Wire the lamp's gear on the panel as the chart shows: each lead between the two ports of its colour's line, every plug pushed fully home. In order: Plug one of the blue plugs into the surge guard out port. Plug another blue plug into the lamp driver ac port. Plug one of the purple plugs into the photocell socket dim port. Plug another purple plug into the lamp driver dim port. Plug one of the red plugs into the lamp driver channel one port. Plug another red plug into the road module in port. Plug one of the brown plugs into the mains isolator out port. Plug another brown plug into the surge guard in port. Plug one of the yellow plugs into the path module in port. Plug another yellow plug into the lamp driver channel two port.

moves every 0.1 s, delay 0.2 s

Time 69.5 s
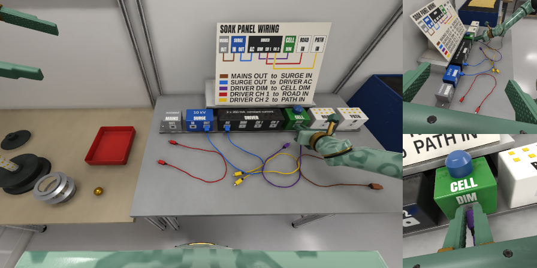C551 R599628362499548588600500501012e630559263 L431533325589539525517522404110e367551253 E500552

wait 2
R499500510497500500500
R499499510493500501500
R499499510491500501500
R499498510492499500500
R499498509495500500500
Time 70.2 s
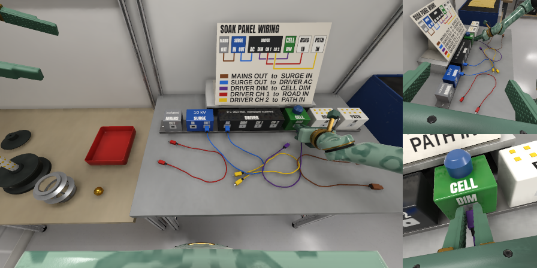C551 R599627362499556583600501501012e630555265 L431533325589539525517522404110e367551253 E500552

hold
R499499508
hold
hold
hold
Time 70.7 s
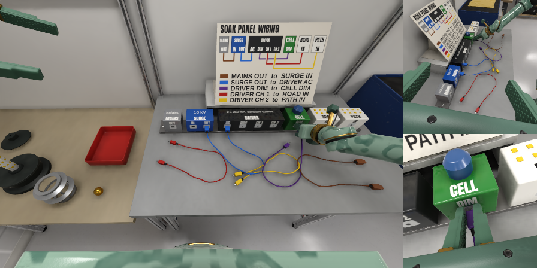C551 R598627362499561579600500501012e630553267 L431533325589539525517522404110e366551253 E500552

hold
R499499507504500500500
R499499506506499500500
R499500505507499500500
R499500504506500500500
R499499503504500500500
R499499502
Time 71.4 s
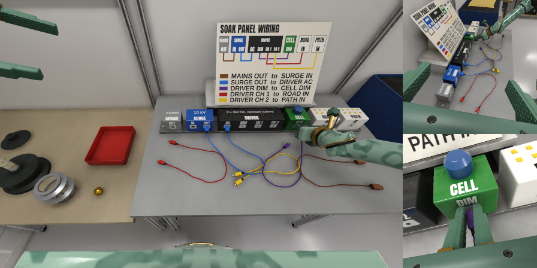C551 R598627362499555583600500501012e630556265 L431533325589539525517522404110e366551253 E500552

R499499501
hold
hold
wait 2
R499499501501500500511
hold
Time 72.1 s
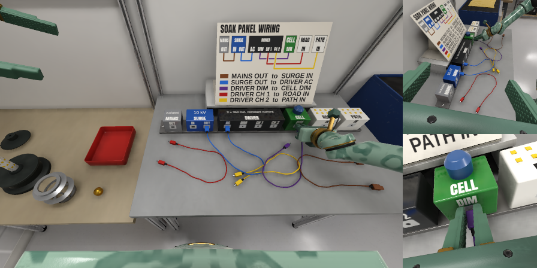C551 R599627362499554584600500501012e630556264 L431533325589539525517522404110e366551253 E500552

hold
R500500499
R500500498
R500500496
hold
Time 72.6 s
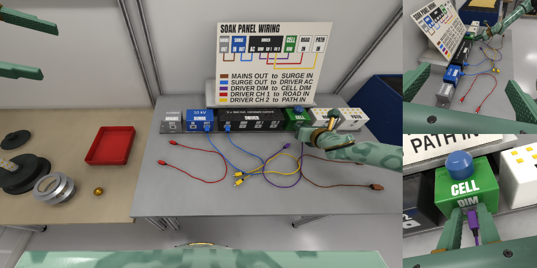C551 R598627362499554584600500501023e630556264 L431533325589539525517522404110e367551252 E500552

hold
R500499499500500500477
hold
hold
hold
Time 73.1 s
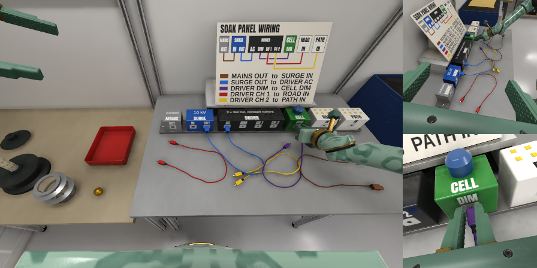C551 R598627361499554584600500501012e631556263 L431533325589539525517522404110e366551252 E500552

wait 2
R500499501
R500499503499500500500
R500499504498500500500
R500499506498500500500
R500499507
R500499508
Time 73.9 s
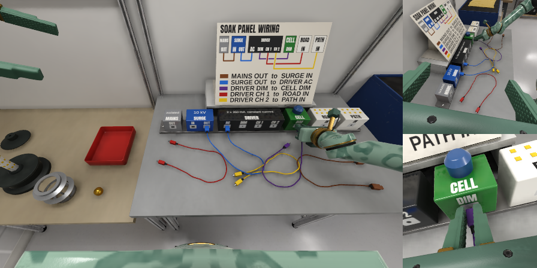C551 R598627361499556583600500501012e631555264 L431533325589539525517522404110e367551253 E500552

R500499509
R500499509501500500500
hold
hold
hold
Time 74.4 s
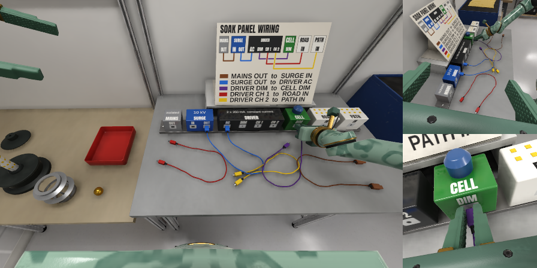C551 R598627362499557582600500501012e630555265 L431533325589539525517522404110e367551253 E500552

R500499510
hold
R500499511
R500499512
hold
R500499512
R499499510
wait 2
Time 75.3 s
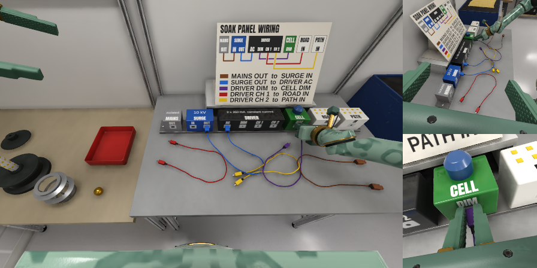C551 R599627363499557582600500501012e630555266 L431533325589539525517522404110e367551253 E500552

hold
hold
R499499505
R499499501
R499499500
hold
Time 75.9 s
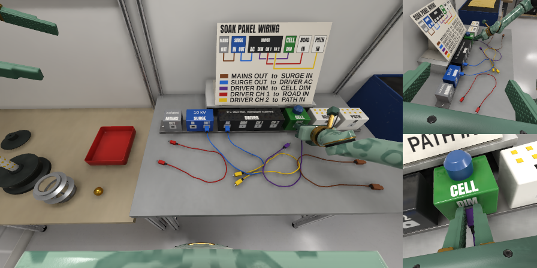C551 R598627362499557582600500501012e630555265 L431533325589539525517522404110e366551253 E500552

hold
R499499500
R499499499
hold
hold
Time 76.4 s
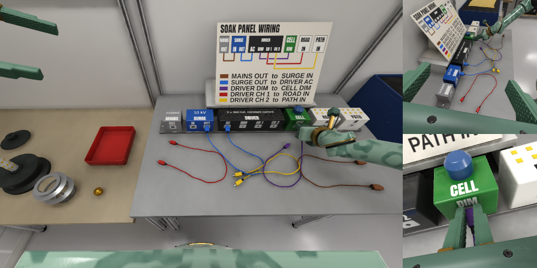C551 R599627362499556583600500501012e630555264 L431533325589539525517522404110e366551252 E500552

R499499499500500500513
hold
hold
hold
R501499499
R501494496
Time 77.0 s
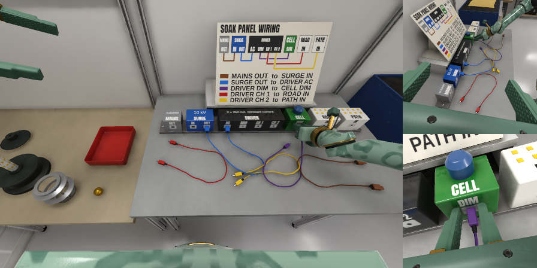C551 R598627362499556583600500501025e630555264 L431533325589539525517522404110e367551252 E500552

R500487491500500500512
R500479483500503500500
R500475476499508500503
R499480474498516500500
R495488477498524500500
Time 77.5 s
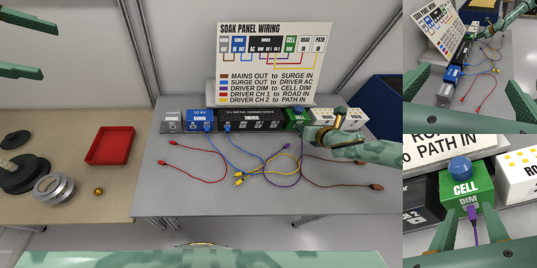C551 R599619355503557582600500496040e634551259 L431533325589539525517522404110e367551252 E500552

R487497482498530501500
R481503485498532500500e478519539
R478507485497532500500e471524543
R477507486498531500500
R477513486498530501500
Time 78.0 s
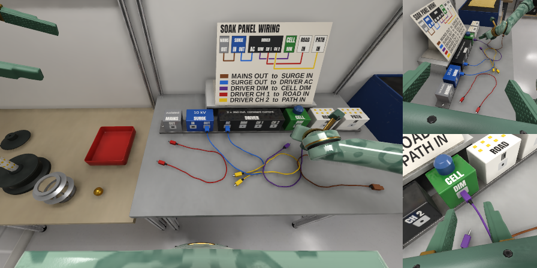C551 R593618345541561568585501448040e627557270 L431533325589539525517522404110e367551252 E500552

R478518487499527501500
R482520490499519500500
R486518493499510500500
R492510496
R497503498
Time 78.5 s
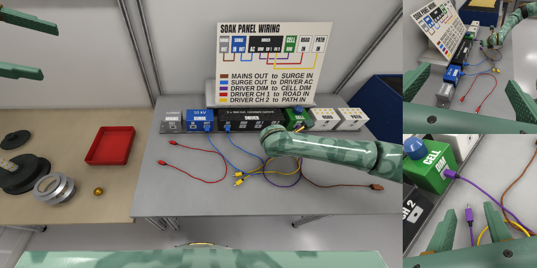C551 R583627339563564544558500418040e611571282 L431533325589539525517522404110e367551252 E500552

hold
hold
R503506504500500499492
R507512508500501499486
R508516510
R507517509501500500500
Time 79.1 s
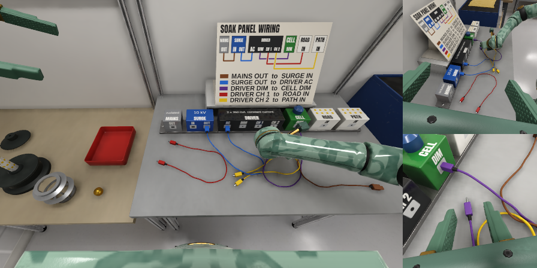C551 R583630340564564544557499418028e609573283 L431533325589539525517522404110e367551253 E500552

R505515506
R503510502
R501505500
R500501500500500501474
R500499500
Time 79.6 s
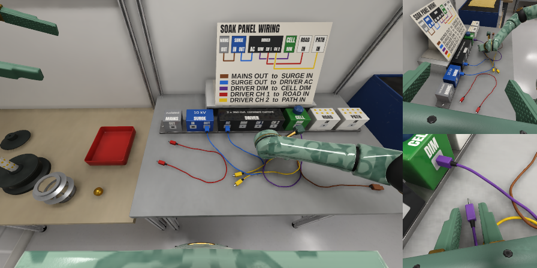C551 R586637343564563544557500418026e608574283 L431533325589539525517522404110e367551252 E500552

R500499500500500500500
hold
hold
hold
R499493499
R497485499
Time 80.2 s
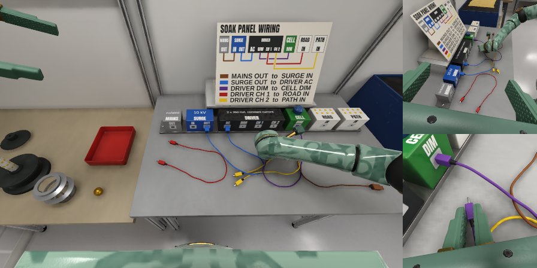C551 R586637343564563544557500418012e608574283 L431533325589539525517522404110e367551252 E500552

R489474499500498500500e503491504
R481467500500494500500
R470468500500486500500
R463476501499478500500
R458482501499471500500
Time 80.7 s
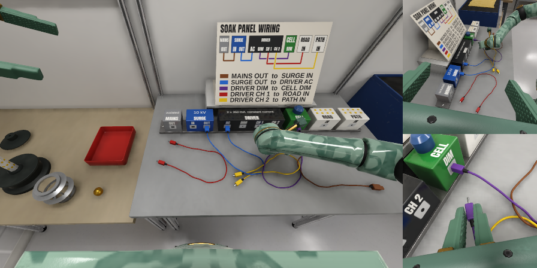C551 R578624343559564550565500424012e609570284 L431533325589539525517522404110e367551252 E500552

R457488499499469500500
R455497496500468500500
R456506494499468500500e503492502
R460512500499469501500e502490503
R465515507499471501500e501490504
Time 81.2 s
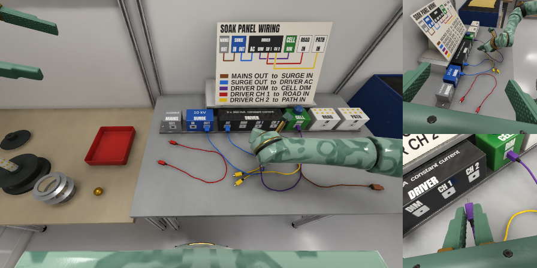C551 R555619342525563574595499469012e611566286 L431533325589539525517522404110e367551253 E500552

R473517516500479501500
R481517522500487501500
R487513520
R492508514
R496504507500499500500
